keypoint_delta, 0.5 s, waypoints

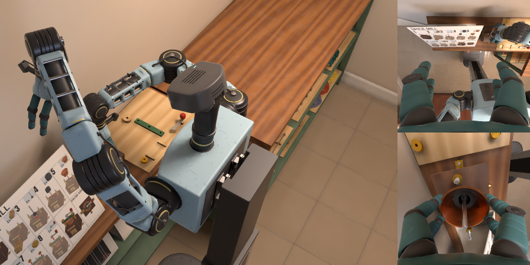R -217 1435 1127, 0 100 -1, 75 -1 -66, 67, tips 19 -40 131, 19 43 131, -19 42 131, -19 -40 131. L -274 989 891, 0 100 0, 51 0 86, 112, tips 19 66 131, 19 -66 131, -19 -66 131, -19 66 131. Base. Camera 1572, 7 76 65, 100 -9 0

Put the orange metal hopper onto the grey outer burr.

R501508500508500490486501510t500510499i500483499m500483499r500516499 L500500500500500499500500499
